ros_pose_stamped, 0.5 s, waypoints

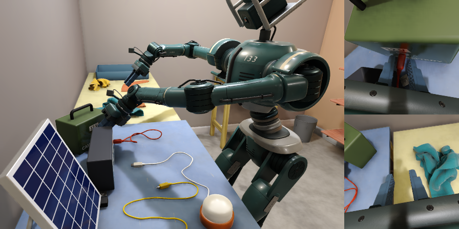R 482 -387 185, 68 3 -74, 4 -100 0, 30. L 636 -119 68, 72 -6 -70, -59 -58 -56, 25. Base. Camera 639 757 490, -30 -87 -38, -95 32 2
right_pose: {position: {x: 0.4823, y: -0.3866, z: 0.1854}, orientation: {x: -0.932, y: -0.020, z: -0.363, w: 0.006}}
right_gripper: {position: 0.0300}
left_pose: {position: {x: 0.6356, y: -0.1185, z: 0.0678}, orientation: {x: -0.814, y: 0.431, z: -0.359, w: 0.152}}
left_gripper: {position: 0.0250}
base: {forward: 0.0000, left: 0.0000, turn_left: 0.000}

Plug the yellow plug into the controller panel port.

right_pose: {position: {x: 0.4818, y: -0.3722, z: 0.1824}, orientation: {x: -0.932, y: -0.020, z: -0.363, w: 0.006}}
left_pose: {position: {x: 0.5682, y: -0.1121, z: 0.1207}, orientation: {x: -0.827, y: 0.405, z: -0.363, w: 0.139}}
base: {forward: -0.0001, left: 0.0001, turn_left: 0.000}
